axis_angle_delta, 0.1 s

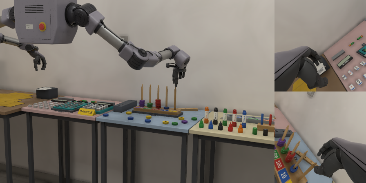R 565 -514 201, 21 13 -97, 85 45 25, 31, tips 14 24 125, 23 71 126, 5 69 125, -11 40 66, -27 38 59. L 439 462 243, 0 0 -100, -100 0 0, 48, tips 15 -15 124, 23 -78 125, 5 -78 125, -11 -40 66, -27 -38 59. Base. Camera -1507 -1339 526, 87 46 -17, 47 -88 1

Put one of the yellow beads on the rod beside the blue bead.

right position: 0.0 0.0 0.0; gripper: 5.3; thumb: 0.1 -2.7 0.0; index: 0.3 2.5 0.1; middle: 0.0 -2.3 -3.1; ring: 0.0 0.0 0.0; little: 0.0 0.0 0.0
left position: 0.0 0.0 0.0; gripper: 4.8; thumb: 0.0 0.0 0.0; middle: 0.0 0.0 0.0; ring: 0.0 0.0 0.0; little: 0.0 0.0 0.0
base: 0.0 0.0 0.0
